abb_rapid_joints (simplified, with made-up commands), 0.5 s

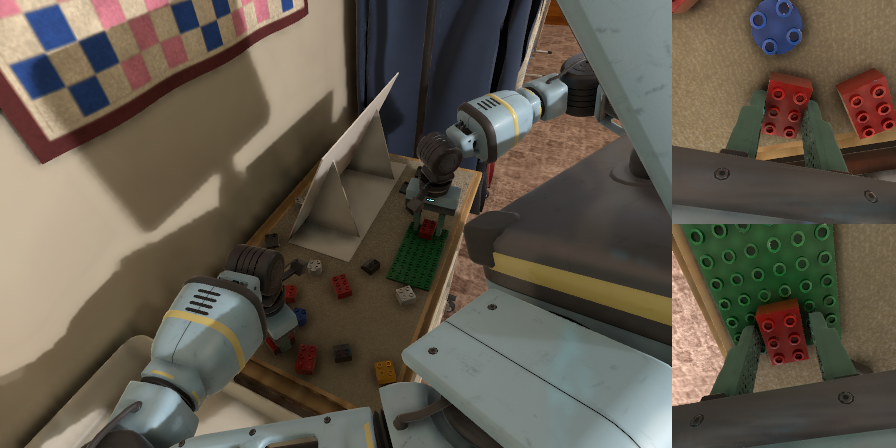R joints 119 27 -109 102 87 -71 -47, 481 -106 36, 1 0 -100, 85 53 1, 42. L joints 94 66 -81 116 76 -83 -34, 434 324 31, 0 0 -100, -100 -9 0, 30. Torso joints 393. Base. Camera 51 396 668, 63 -36 -69, -55 -83 -7
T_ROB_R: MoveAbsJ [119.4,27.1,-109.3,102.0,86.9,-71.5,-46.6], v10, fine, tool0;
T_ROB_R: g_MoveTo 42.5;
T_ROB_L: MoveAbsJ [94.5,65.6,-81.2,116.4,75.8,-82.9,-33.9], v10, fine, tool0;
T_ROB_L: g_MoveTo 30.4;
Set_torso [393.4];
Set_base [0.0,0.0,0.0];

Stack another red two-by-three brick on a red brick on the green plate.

T_ROB_R: MoveAbsJ [121.6,30.9,-107.6,101.0,89.7,-73.9,-50.6], v60, fine, tool0;
T_ROB_L: MoveAbsJ [97.3,64.8,-78.7,119.7,78.9,-87.7,-30.2], v60, fine, tool0;
T_ROB_L: g_MoveTo 0.0;
Set_base [-0.1,-0.3,0.0];
